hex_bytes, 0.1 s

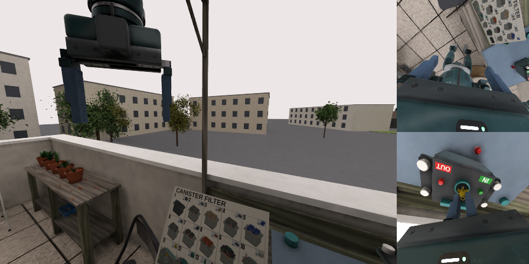R 674 365 271, 0 98 17, -100 0 -3, 13. L -113 2 210, 0 100 0, 96 0 29, 110. Base. Camera 608, 0 14 99, 100 0 0

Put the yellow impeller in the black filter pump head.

80B802840800800800E9D800800800800800800000800800800
